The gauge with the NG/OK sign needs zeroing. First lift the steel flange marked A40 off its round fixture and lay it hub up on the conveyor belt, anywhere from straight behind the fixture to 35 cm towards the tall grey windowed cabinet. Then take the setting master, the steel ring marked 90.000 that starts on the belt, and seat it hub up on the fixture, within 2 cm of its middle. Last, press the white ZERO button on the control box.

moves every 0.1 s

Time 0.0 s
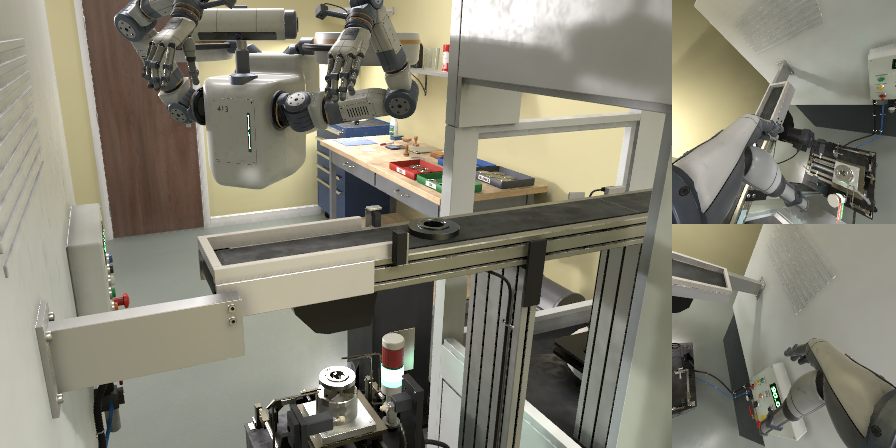C519 R413531575500600500460500408096t515488623i521606624m504606625r487607622l472604602e372498642 L502537572500600501539499592096t515512623i521394624m504394625r487393622l472396602e540544616

hold
L502504500500500499500e500504498
L504510499500499498500e501512496
L505514499499498497500e503513501
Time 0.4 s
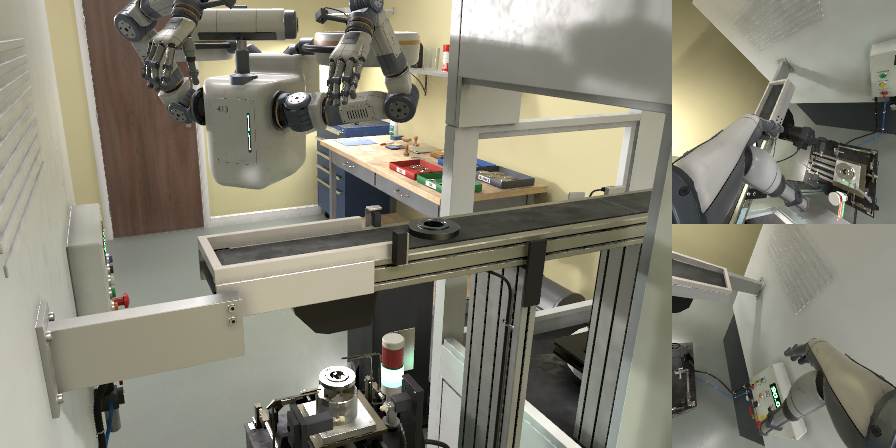C519 R413531575500600500460500408096t515488623i521606624m504606625r487607622l472604602e372498642 L503540572502600501538499592096t515512623i521394624m504394625r487393622l472396602e540546615

L508519498499498495500e507504521
L511524498499498494500e510500538
L512527499499497494500e508501539
L514534499499496493500e505506534
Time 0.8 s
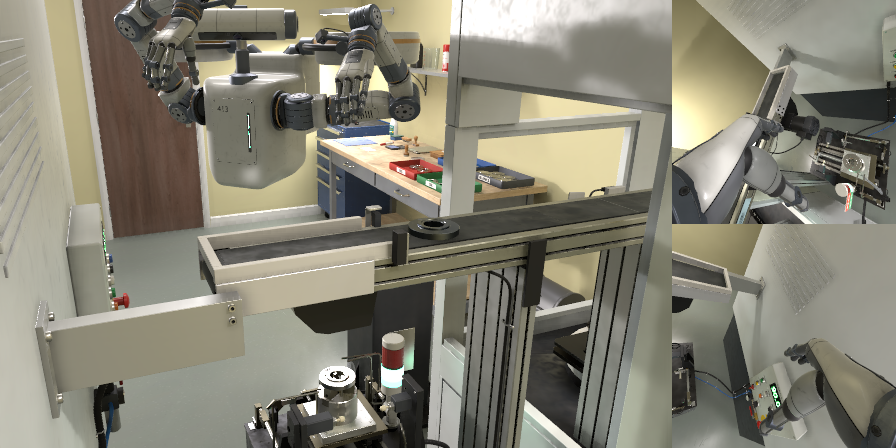C519 R413531575500600500460500408096t515488623i521606624m504606625r487607622l472604602e372498642 L508551571511599499535497594096t515512623i521394624m504394625r487393622l472396602e543548628

L518544497499496491500e504512535
L519548496498495490500e501508537
L518551496498495490500
L516552496498495490500
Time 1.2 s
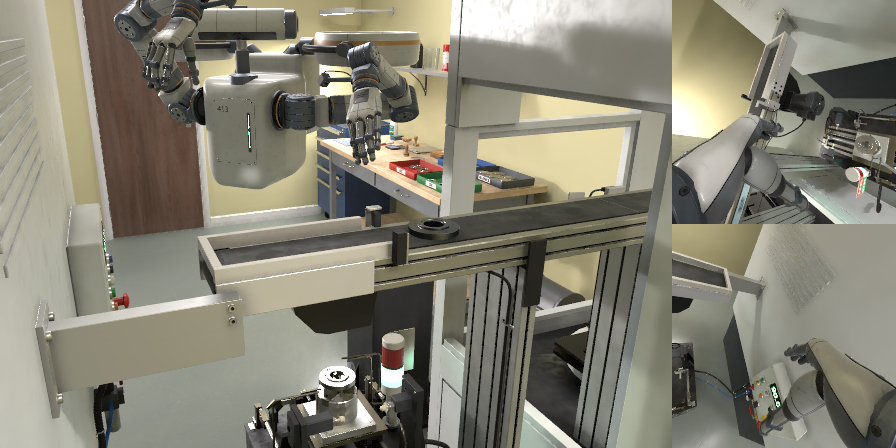C519 R413531575500600500460500408096t515488623i521606624m504606625r487607622l472604602e372498642 L517572569525597499527494596096t515512623i521394624m504394625r487393622l472396602e544551643

L513552495498495489500
L510553495498495489500
L507554495498495490500e499498504
L504554494498495490500e501499491
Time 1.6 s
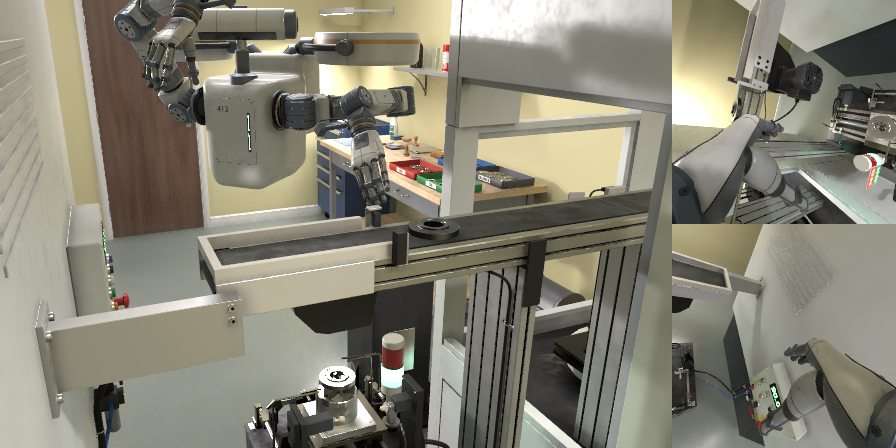C519 R413531575500600500460500408096t515488623i521606624m504606625r487607622l472604602e372498642 L521595567539592499519493598096t515512623i521394624m504394625r487393622l472396602e543551649

L501554494498495489500e503500479
L497554494498495489500e504503468
L494555493498495490500
L491554492498496490500
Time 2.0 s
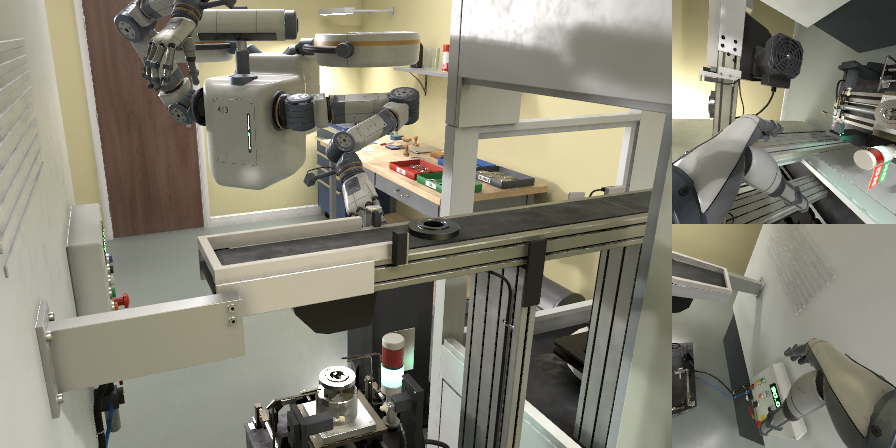C519 R413531575500600500460500408096t515488623i521606624m504606625r487607622l472604602e372499642 L520619565553585501510493599096t515512623i521394624m504394625r487393622l472396602e544552636

L488554492497496489500
L485553492497495490500
L482553492498495490500
L480551492498495490500
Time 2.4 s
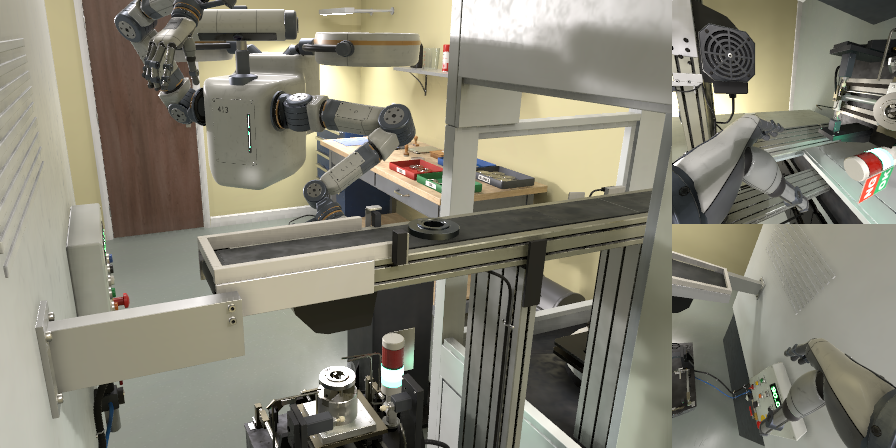C519 R413531575500600500460500408096t515488623i521606624m504606625r487607622l472604602e372499642 L515642562566575503502494600096t515512623i521394624m504394625r487393622l472396602e537560606

L477550493498495490500e451534439
L475550493498495491500e444538450
L473549492498496491500
L472549493498496491500
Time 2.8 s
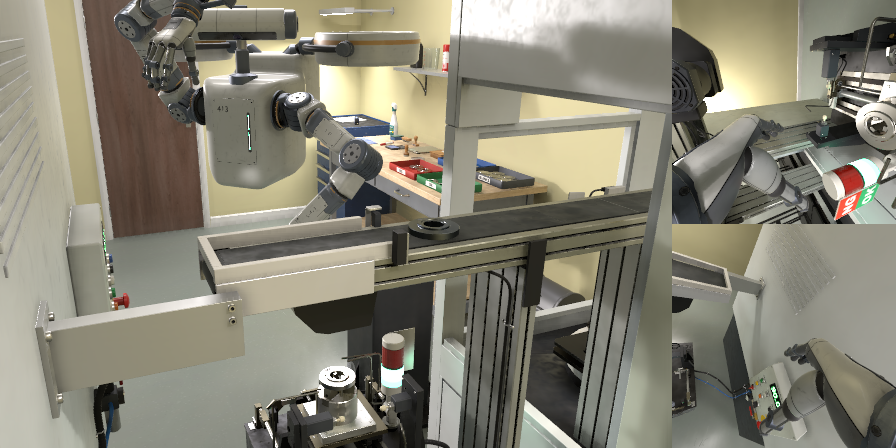C519 R413531575500600500460500408096t515488623i521606624m504606625r487607622l472604602e372498642 L505663559576564507494498600096t515512623i521394624m504394625r487393622l472396602e514576584

L474545494498496491500
L478537495499496493500
L484528496499497495500
L491517498
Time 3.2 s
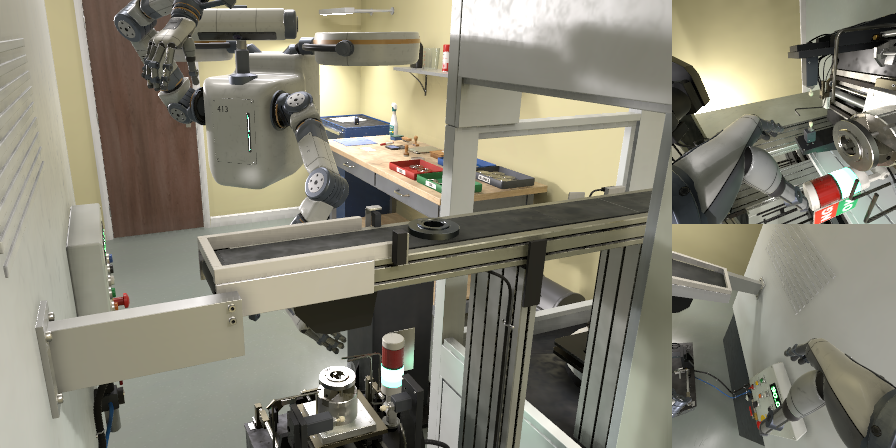C519 R413531575500600500460500408096t515488623i521606624m504606625r487607622l472604602e372498642 L497678557582556510488500599096t515512623i521394624m504394625r487393622l472396602e494593583

hold
L500500499500500500500
hold
hold
L500500500
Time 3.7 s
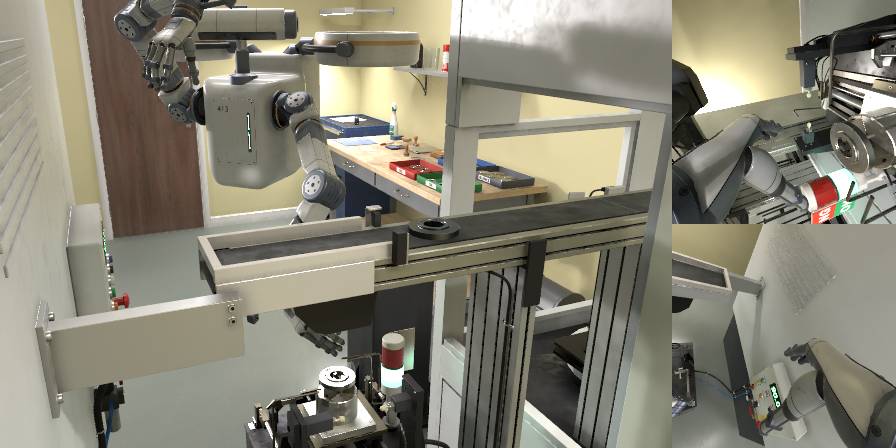C519 R413531575500600500460500408096t515488623i521606624m504606625r487607622l472604602e372498642 L497678557582556510488500599096t515512623i521394624m504394625r487393622l472396602e492594583

Lm500503500
Li498500500m500520498r500513502l500503502
L500500500i496500500m500547483r500540494l502524507
Li495500500m502556459r502562468l506556494
Li496500500m502541454r503553450l507562465
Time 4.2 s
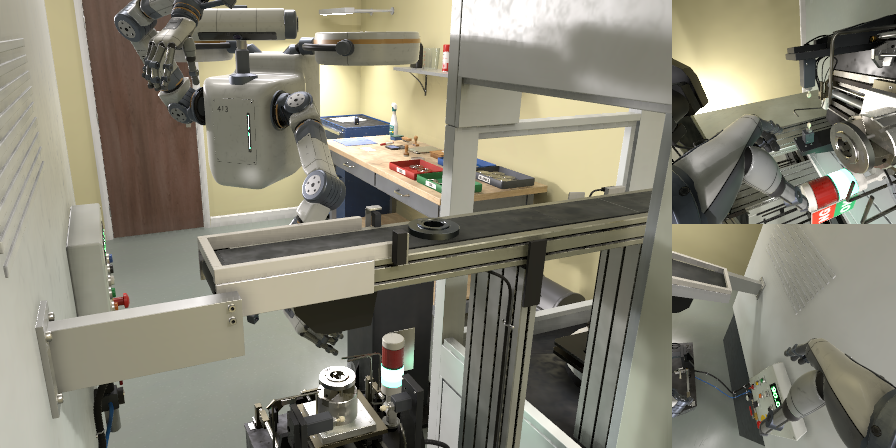C519 R413531575500600500460500408096t515488623i521606624m504606625r487607622l472604602e372498642 L497678557582556510488500599080t515512623i518394624m504439609r487434615l474422609e492594583

Lm502517466r502526452l505540454
Lr501505473l502511463
Lm500501495l500500487
Ll501500497
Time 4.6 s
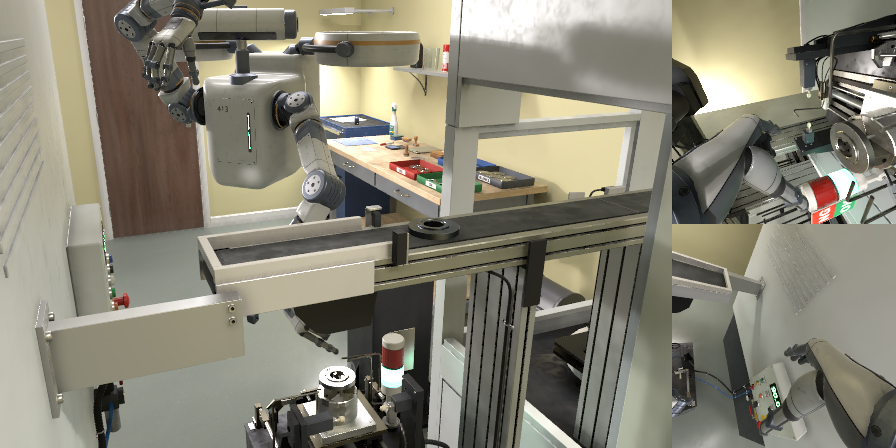C519 R413531575500600500460500408096t515488623i521606624m504606625r487607622l472604602e372498642 L497678557582556510488500599072t515512623i515395624m506456575r490460567l479462562e492594583

R500503500e500504500 L500503500r500500499l501500498e498502498
R500510500e500510500 L500510500r500500499e498509498
R500517500e500517500 L500517500e499516499
R500518500e500518500 L500518500e500518500
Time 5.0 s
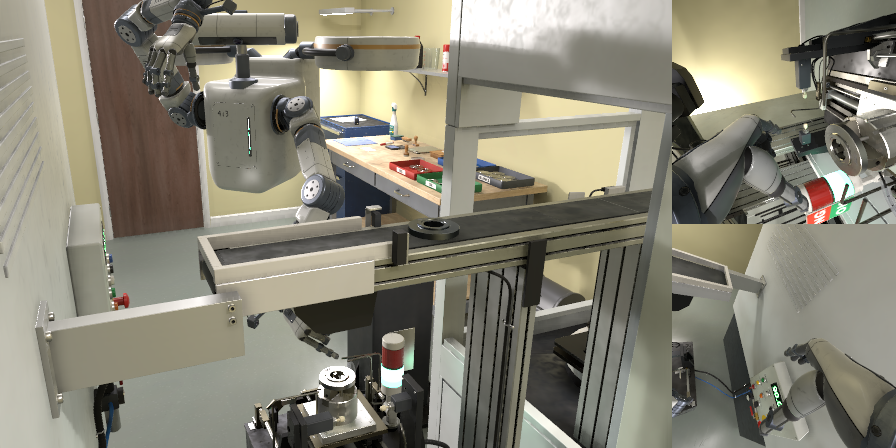C519 R413535575500600500460500408096t515488623i521606624m504606625r487607622l472604602e372502642 L497683557582556510488500599072t515512623i515395624m506457574r490460566l479462561e492598583

R500513500e500514500 L500513500l500499499e500513500
L500505500
hold
hold
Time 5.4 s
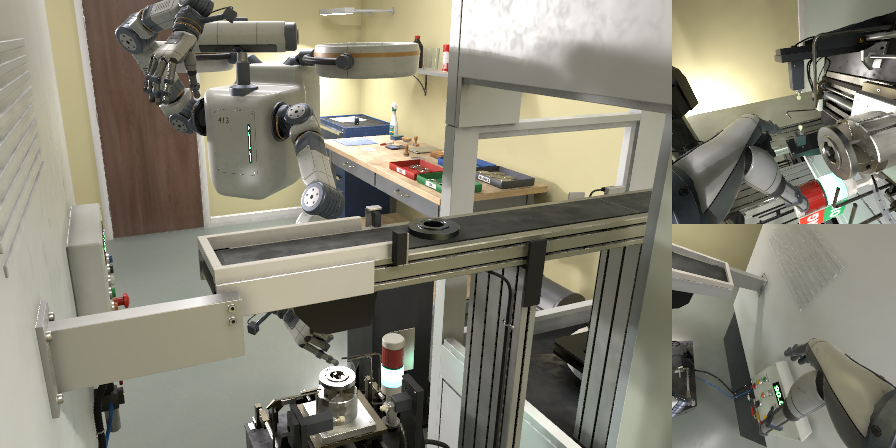C519 R413538575500600500460500408096t515488623i521606624m504606625r487607622l472604602e372506642 L497686557582556510488500599072t515512623i515395624m506457574r490460566l479461560e492601583

hold
L501508501
L503517502
L505526502
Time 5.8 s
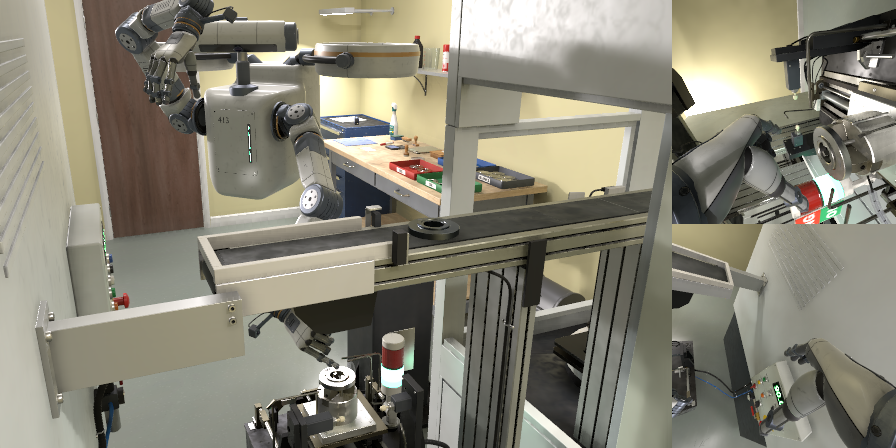C519 R413538575500600500460500408096t515488623i521606624m504606625r487607622l472604602e372506642 L498689557582556510488500599072t515512623i515395624m506457574r490460566l479461560e490604584

L505531503
L503532502
L502530501
L501523501
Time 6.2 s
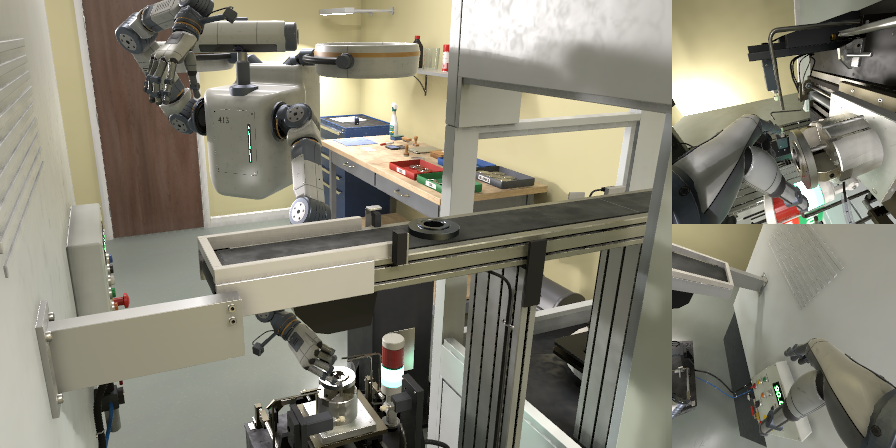C519 R413538575500600500460500408096t515488623i521606624m504606625r487607622l472604602e372506642 L499703558582556510487500599072t515512623i515395624m506457574r490460566l479461560e482614592

L500516501
L500508500
hold
L500500499
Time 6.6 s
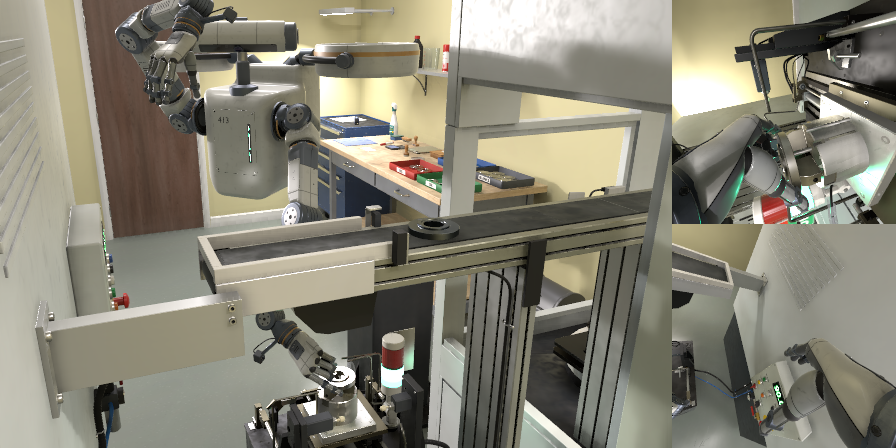C519 R413538575500600500460500408096t515488623i521606624m504606625r487607622l472604602e372506642 L499707558582556510488500599072t515512623i515395624m506457574r490460566l479461560e478617596

hold
Lt500495502i500509502
Lt500499500i500510501
Li500509501
Li500505500
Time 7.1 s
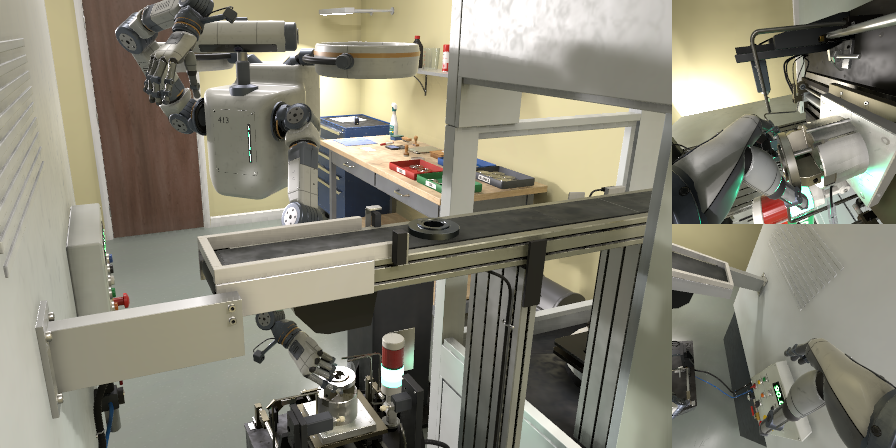C519 R413538575500600500460500408096t515488623i521606624m504606625r487607622l472604602e372506642 L499707558582556510488500599065t515511623i515404625m506457574r490460566l479461560e478617596

Lt500488502i500508501
Lt501469503i501526500m500500497r500500497l500500498
Lt502452500i503543495l500500497
Lt502449497i504549492m500500497r500500497
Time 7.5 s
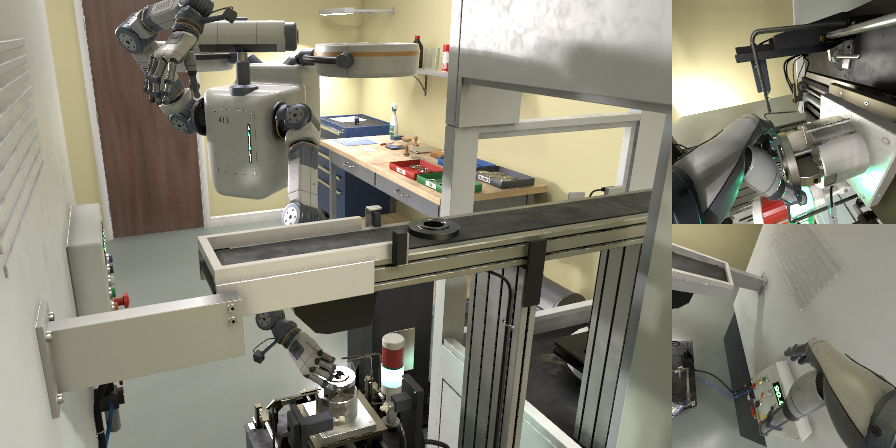C519 R413538575500600500460500408096t515488623i521606624m504606625r487607622l472604602e372506642 L499707558582556510488500599059t515506624i515407625m506457572r490460564l479461558e478617596

Lt502449496i504549491m501500497r500500497l501500497
Lm501500497r500500497
Lm500500497l501499498
Lm500500497r500500497l500500498
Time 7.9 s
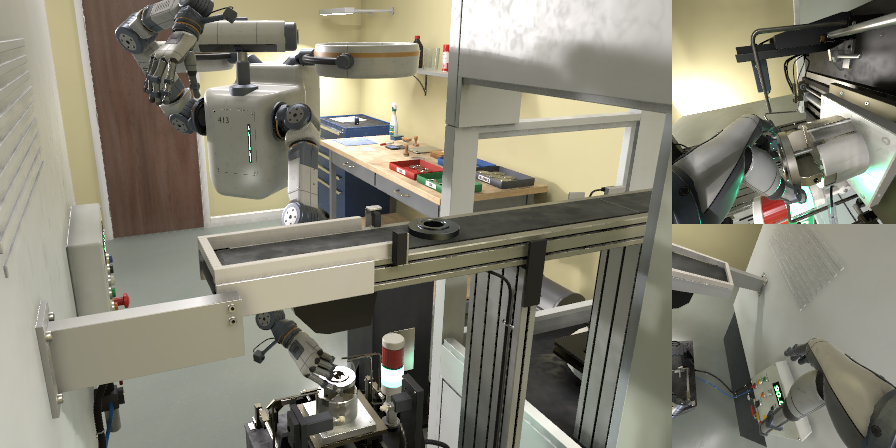C519 R413538575500600500460500408096t515488623i521606624m504606625r487607622l472604602e372506642 L499707558582556510488501599058t515504625i516407625m506457568r490460561l479460555e478617596

hold
L500500499t502451496m500500497r500499497l500500498
L500496499
L500489499i503550491m500500497r500499498l500499498
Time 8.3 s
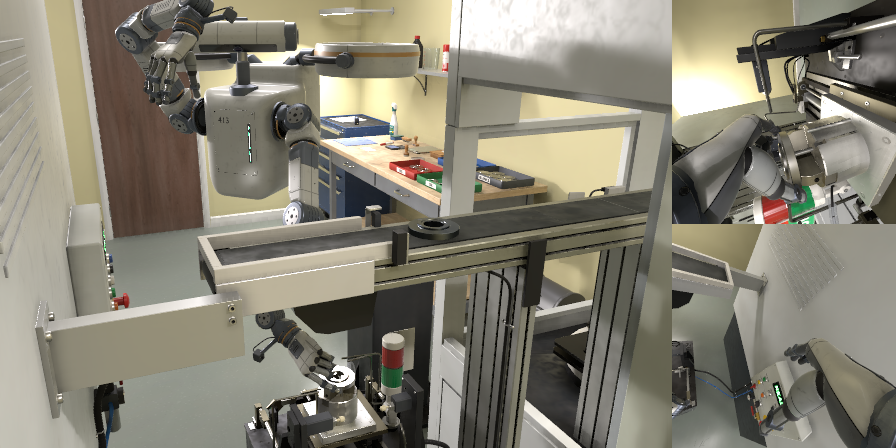C519 R413538575500600500460500408096t515488623i521606624m504606625r487607622l472604602e372506642 L499706558582556510488500599058t516504625i518406626m506457565r490459558l479460553e479617595

L501478499
L501467500e525474475
L503456502t502452496i501551490m500499499r500499499l500499499e530467474
L507450504500501499500e534464479
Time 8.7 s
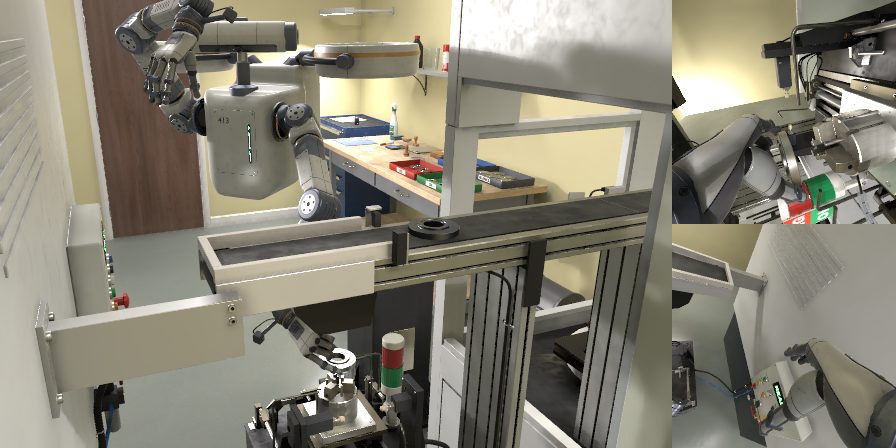C519 R413538575500600500460500408096t515488623i521606624m504606625r487607622l472604602e372506642 L500691559582556509489500599058t517504625i517406626m506456563r490459557l478459551e490606586

L512447506500502499500e538463485
L516448509500502499500m500499500r499498499e538464492
L520448511500502499500e539464498
L522449512500503499500e540464504
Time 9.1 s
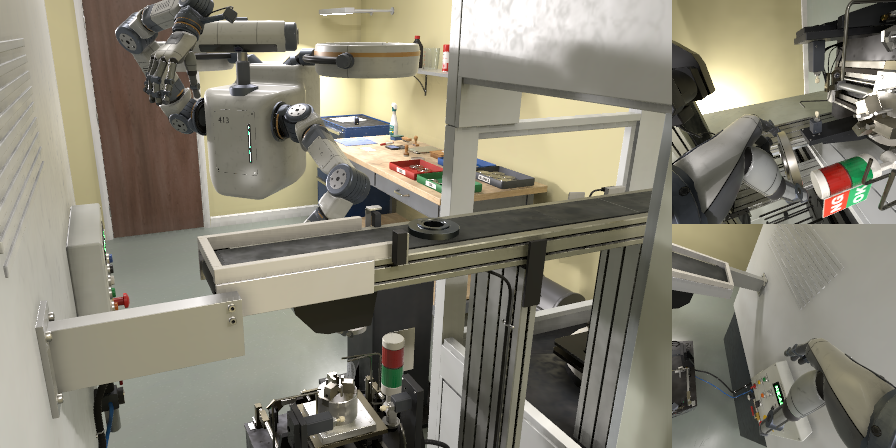C519 R413538575500600500460500408096t515488623i521606624m504606625r487607622l472604602e372506642 L507668562582556505493501600058t518504625i516406625m506455563r490457556l478458551e507590582

L522450513501503499500e540466511
L522450512501503499500
L522451509500503499500
L523450506500503499500t498452496
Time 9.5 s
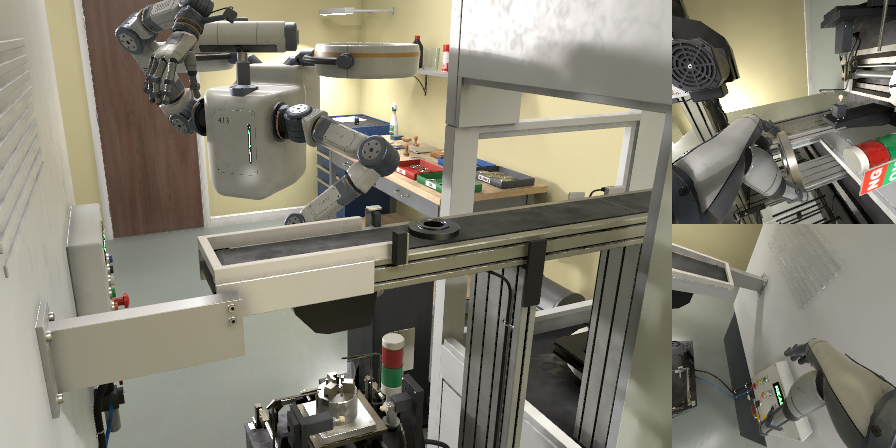C519 R413538575500600500460500408096t515488623i521606624m504606625r487607622l472604602e372506642 L517647567583556501498500600058t518504625i516406625m506455563r490457556l478458551e525575590

L522450502500503499500
L522450499500503499500
L523449496500503499500
L523449494500503499500
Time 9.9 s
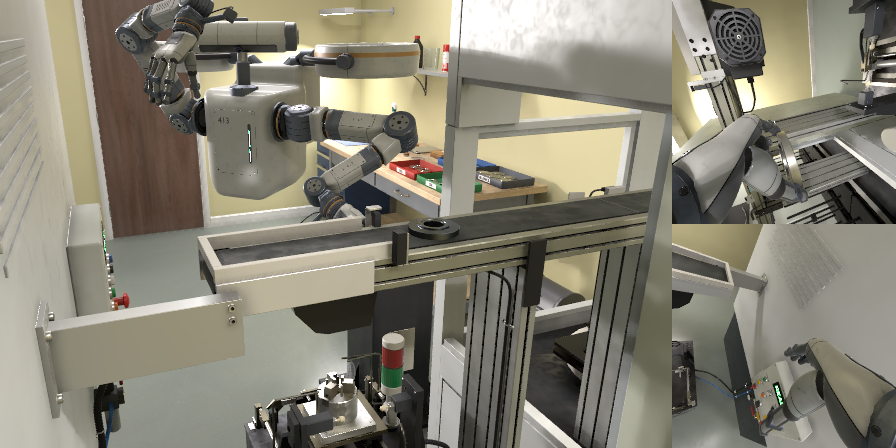C519 R414538575500600500460500408096t515488623i521606624m504606625r487607622l472604602e372506642 L526626565582557497503500600058t517504625i516406625m506455563r490457556l478458551e540565613

L523450491500503499500
L523450488500504499500
L521451485500504499500
L521452483500503499500
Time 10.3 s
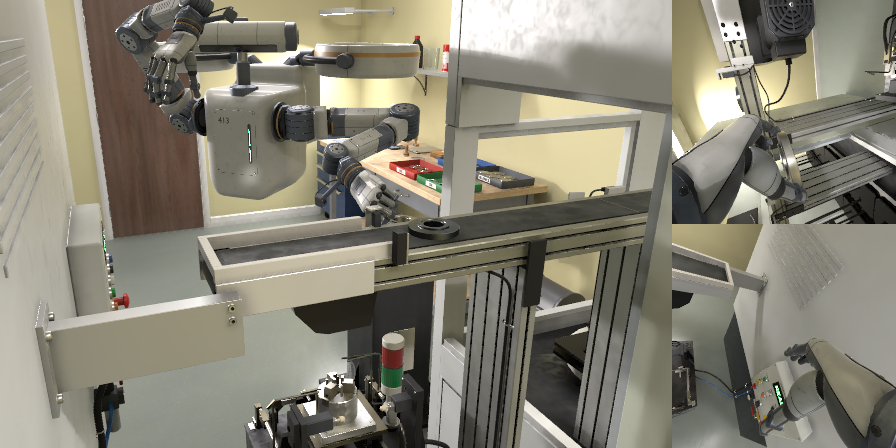C519 R413538575500600500460500408096t515488623i521606624m504606625r487607622l472604602e372506642 L536605559582557493509500600058t517504625i516406625m506455563r490457556l478458551e544562634

L521452481500503499500
L521452481500504499500
L521453479500504499500
L521456477500504500500t498453496i503552490
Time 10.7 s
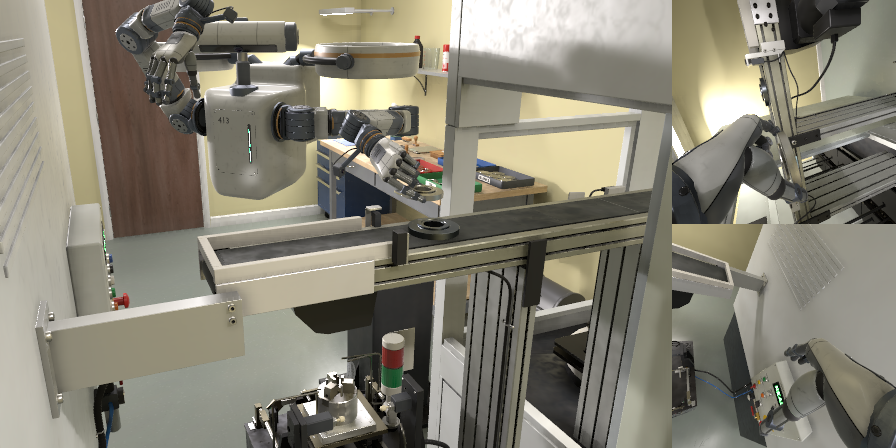C519 R414538575500600500460500408096t515488623i521606624m504606625r487607622l472604602e372506642 L545585550582556488514500599058t517504625i516406625m506455563r490457556l478458551e544561637

L523461472499504500500
L525467467499505499500
L527476462500508499500e499503479
L527485459500511499500
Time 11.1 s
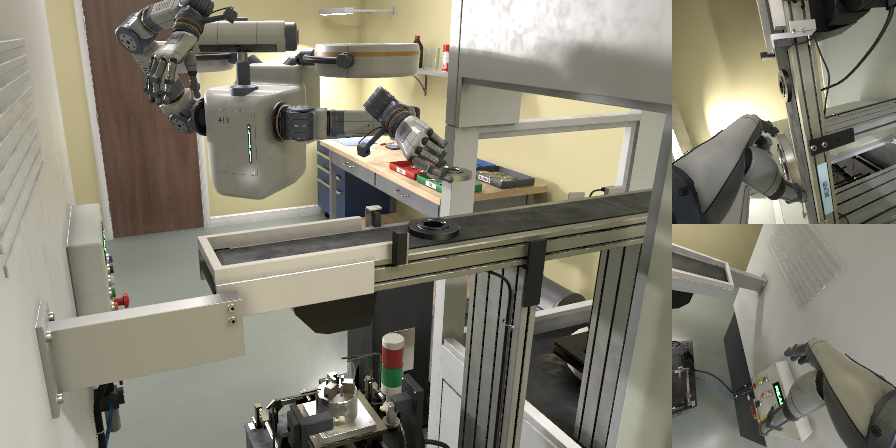C519 R414538575500600500460500408096t515488623i521606624m504606625r487607622l472604602e372506642 L557573534580557480524500597058t517504625i513406625m506455563r490457556l478458551e544562630

L528493456500512499500t497453496
L527499456500512499500
L526503455499512499500t496453496
L524507458499511499500
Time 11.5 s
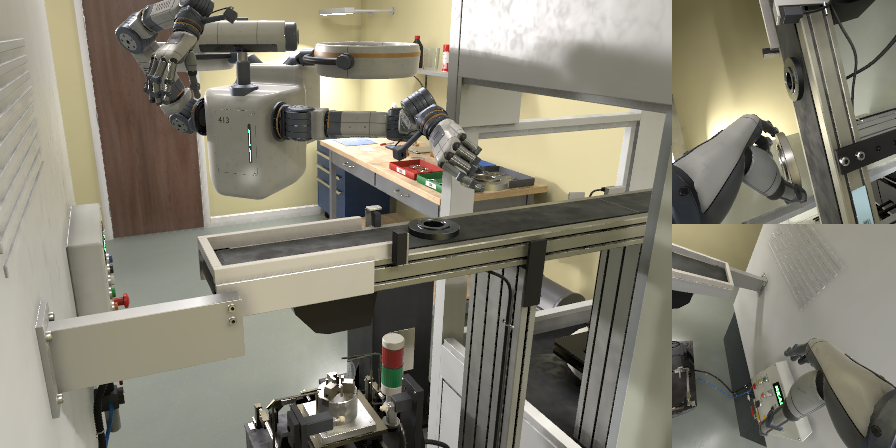C519 R414538575500600500460500408096t515488623i521606624m504606625r487607622l472604602e372506642 L569573515576557467540500592058t516504625i513406625m506455563r490457556l478458551e542561618

L518515468499508499500
L511522480499505499500
L504521491500503499500
L500516498t497453496i507553490
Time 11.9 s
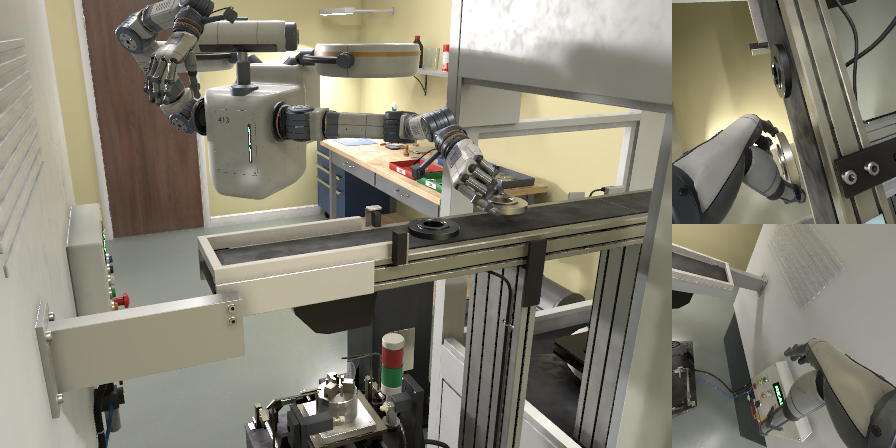C519 R414538575500600500460500408096t515488623i521606624m504606625r487607622l472604602e372506642 L574581507574556462546500589058t514504625i513406625m506455563r490457556l478458551e539561610

L498509501
hold
hold
Lt503454497
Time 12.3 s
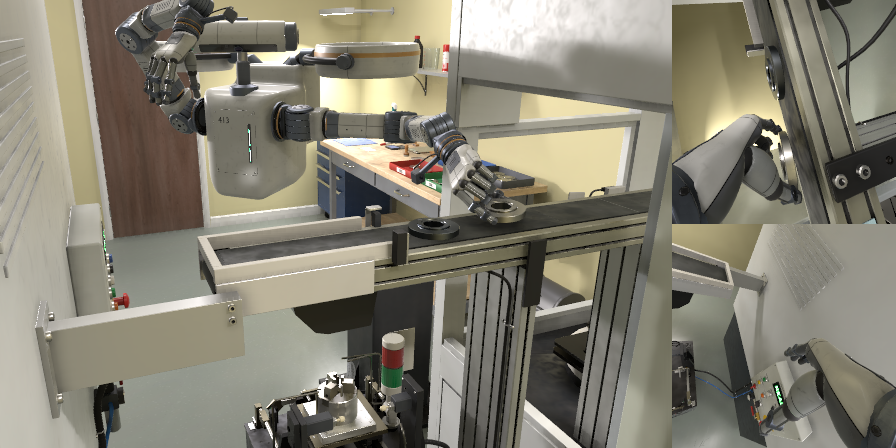C519 R414538575500600500460500408096t515488623i521606624m504606625r487607622l472604602e372506642 L574583507574556462546500589058t509503624i519406625m506455563r490457556l478458551e539562611

Lt505455497
hold
Lt506454497
L499497501
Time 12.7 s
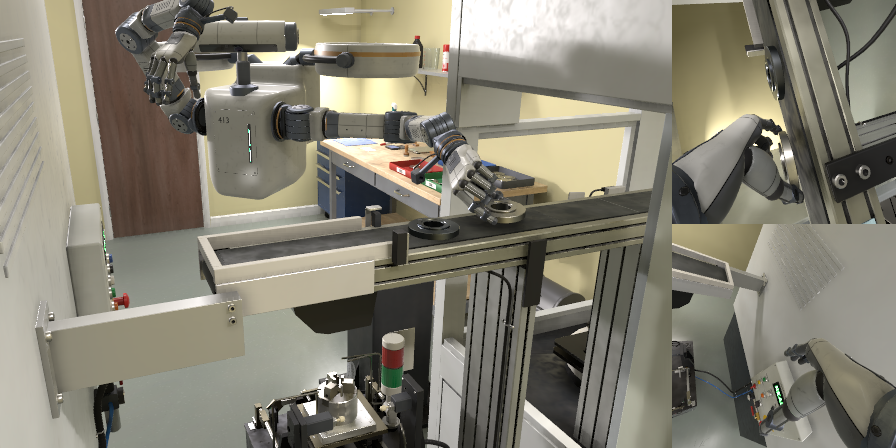C519 R414538575500600500460500408096t515488623i521606624m504606625r487607622l472604602e372506642 L574583507574556462546500589058t512503625i519406625m506455563r490457556l478458551e539562611

Lt505454496
hold
Lt505454496
hold
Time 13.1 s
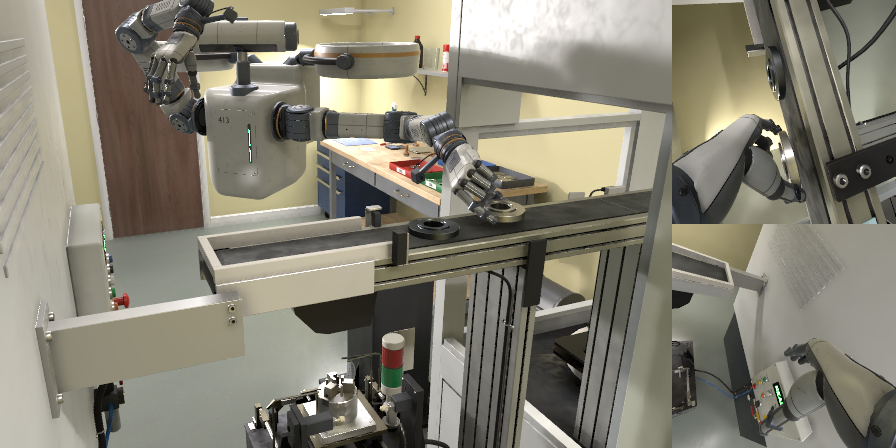C519 R414538575500600500460500408096t515488623i521606624m504606625r487607622l472604602e372506642 L574583507574556462546500589058t516503625i519405625m506455563r490457556l478458551e539561611

L499500500
L499502500
L499503501
L499503501
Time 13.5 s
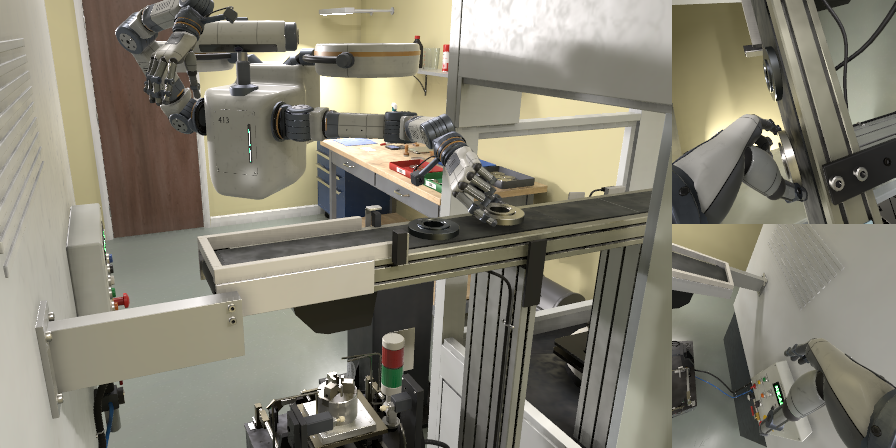C519 R414538575500600500460500408096t515488623i521606624m504606625r487607622l472604602e372506642 L574584507574556462546500589058t517503625i519405625m506455563r490457556l478458551e539562611

L499503501
L499503501
L499503501
L499503501i501552490
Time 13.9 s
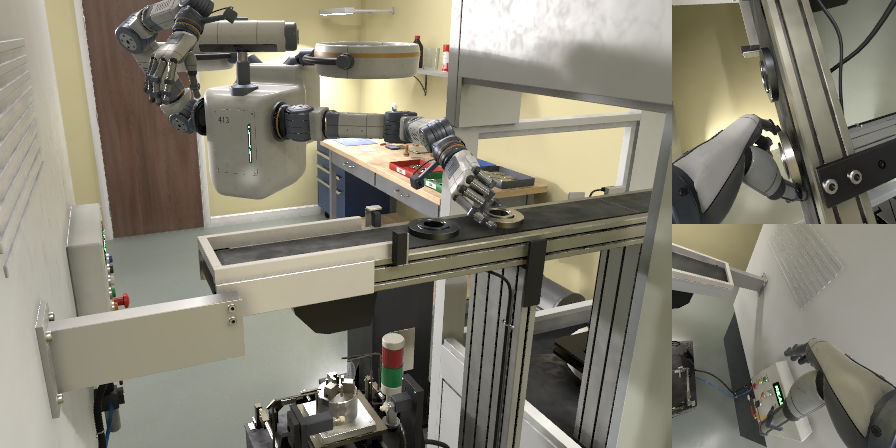C519 R413538575500600500460500408096t515488623i521606624m504606625r487607622l472604602e372506642 L573586507574556462546501589058t518503625i517405625m506455563r490457556l478458551e540562611

L500504501
L500499500500500500500
hold
L500498500
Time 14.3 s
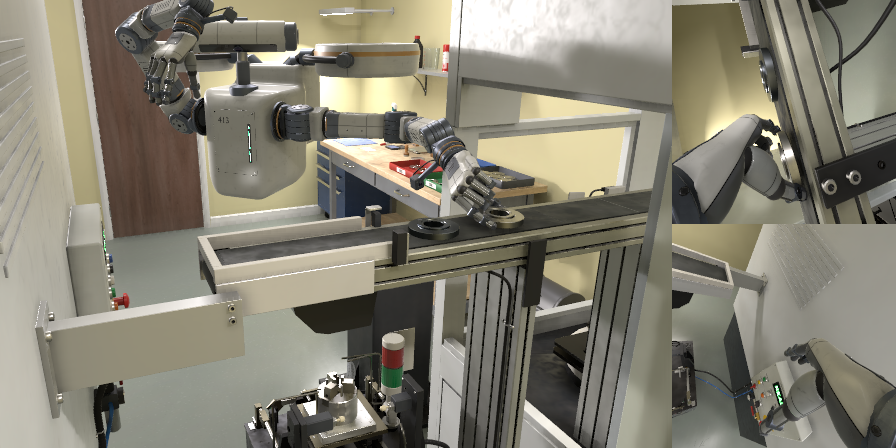C519 R413538575500600500460500408096t515488623i521606624m504606625r487607622l472604602e372506642 L573586507574556462546501589058t517503625i517405625m506455563r490457556l478458551e540562611

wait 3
L500500500t500471500i500538498
Lt500489501i500514501
Lt500501500i500499500
Lt500502501i501496500
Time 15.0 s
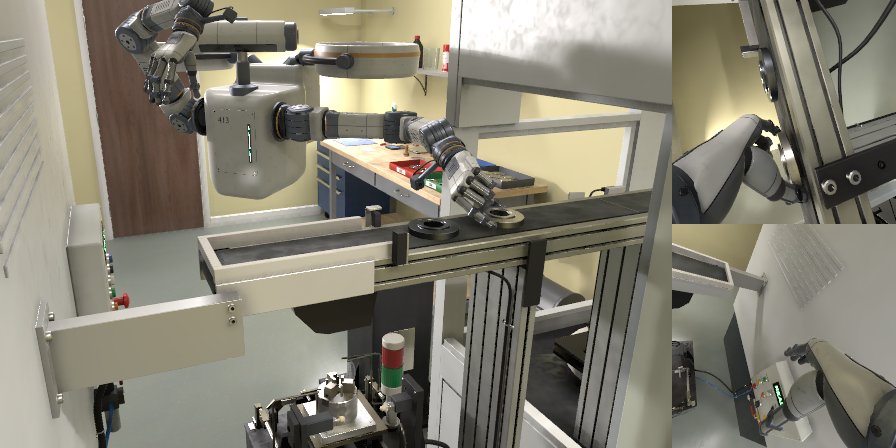C519 R413538575500600500460500408096t515488623i521606624m504606625r487607622l472604602e372506642 L573586507574556462546501589060t517505624i517405625m506455563r490457556l478458551e540562611

Lt500502501i501495500
Lt499505499i500488498m500501505r500502504l500501504
Lt498506498i499491498m500500506r500501504l500501503
Li498495498m500500506r500502507l501502506
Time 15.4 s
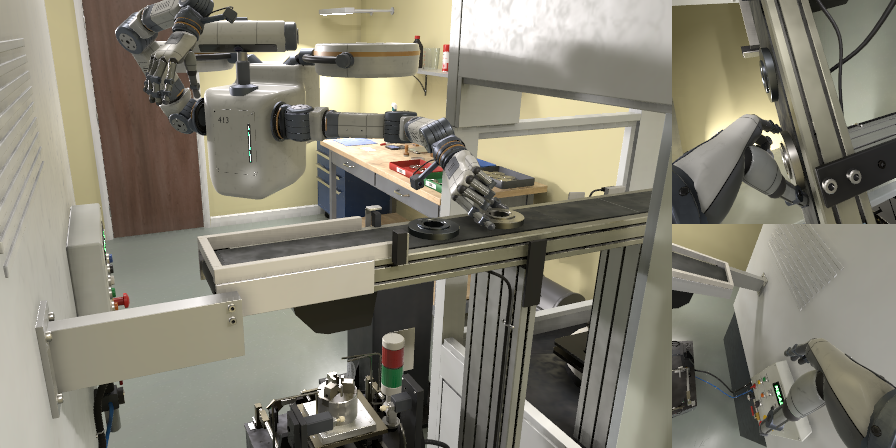C519 R413538575500600500460500408096t515488623i521606624m504606625r487607622l472604602e372506642 L573586507574556462546501589071t516510624i517393623m506456567r490458559l478459553e540562611

L500500500t499502499m500500506l501501503
L500498500i499501500m500501505r500500504l500500503
L500492500m500501504r500500502l500500502
L499485500r500500502
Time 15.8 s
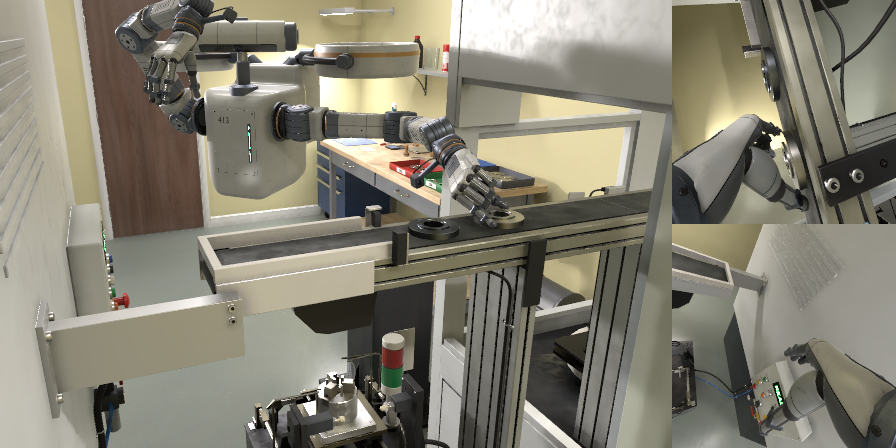C519 R413538575500600500460500408096t515488623i521606624m504606625r487607622l472604602e372506642 L573584507574556462546501589070t516512623i515398625m506456573r490459564l478460557e540561611

L496475499
L490468496501498500500r500500502l501500501
L478471491501494500500r500501501
L467476485500491500500r500501501
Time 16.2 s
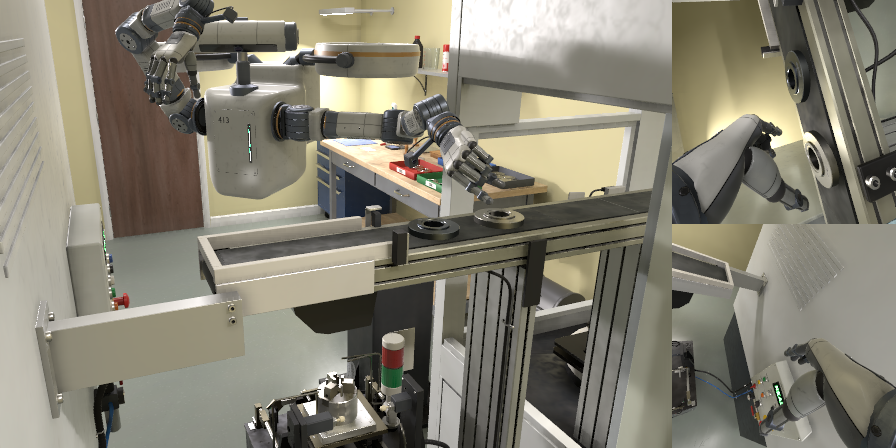C519 R413538575500600500460500408096t515488623i521606624m504606625r487607622l472604602e372506642 L569573505575556465543500590070t516512623i515398625m506456574r490459566l479461559e537561606

L460479482499489500500l500500501
L459482482499489500500
L460483483500489500500
L464485485500490500500
